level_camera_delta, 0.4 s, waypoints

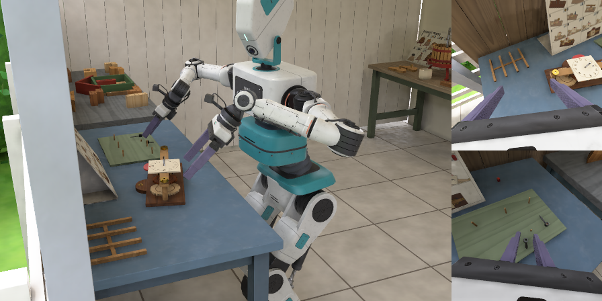R -339 726 2096, -59 78 19, 31 0 95, 35. L -117 599 1432, -66 75 -4, -6 0 100, 127. Base. Camera 784, 0 36 93, 100 1 0

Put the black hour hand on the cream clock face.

R494528502500502500500 L500500500 B500500500
